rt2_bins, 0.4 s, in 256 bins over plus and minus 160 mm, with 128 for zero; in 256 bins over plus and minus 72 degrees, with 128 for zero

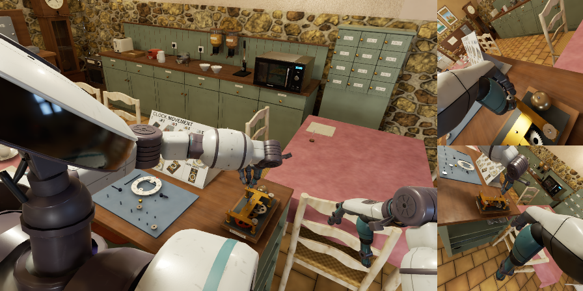R 495 -455 251, 0 0 -100, 87 50 -1, 119, tips 21 -14 152, 30 130 154, 6 130 155. L 822 -113 118, 2 3 -100, -66 -75 -3, 12, tips 21 -40 154, 34 -72 155, 8 -74 154. Base. Camera -108 -245 837, 83 25 -50, 30 -95 3

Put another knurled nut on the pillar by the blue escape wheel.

0 128 128 128 128 128 128 0 128 128 128 128 128 128 128 128 128 128 128 120 128 128 128 255 128 128 128 128 128 128 128 128 128 128 128 128
